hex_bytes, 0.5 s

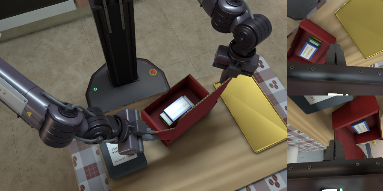R 24 680 178, 66 74 8, -13 0 99, 2. L 250 678 356, -3 99 -10, 94 0 -33, 2. Base. Camera 840, 0 91 41, 100 0 0

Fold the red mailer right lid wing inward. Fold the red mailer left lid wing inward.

7D58FB819AF4805B4EF917D271C80C78D8053A5F91800800800
